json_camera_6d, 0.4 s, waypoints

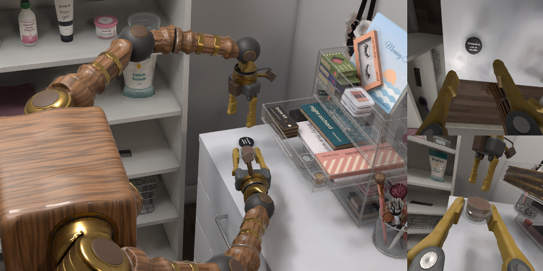R 113 51 1788, -10 -59 80, 99 -2 10, 38. L 107 -57 1918, -4 81 58, 64 46 -61, 64. Camera 1180, 4 -81 -58
{"right": {"position": [0.113, 0.051, 1.788], "rotation": [0.044, -0.810, -0.585, 0.994, -0.022, 0.105], "gripper": 0.038}, "left": {"position": [0.107, -0.057, 1.918], "rotation": [0.766, -0.349, 0.539, 0.641, 0.464, -0.611], "gripper": 0.064}}

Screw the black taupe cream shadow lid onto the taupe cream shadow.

{"right": {"position": [0.112, 0.050, 1.788], "rotation": [0.045, -0.810, -0.585, 0.994, -0.022, 0.107], "gripper": 0.028}, "left": {"position": [0.129, 0.000, 1.975], "rotation": [0.747, -0.360, 0.558, 0.663, 0.459, -0.591], "gripper": 0.064}}
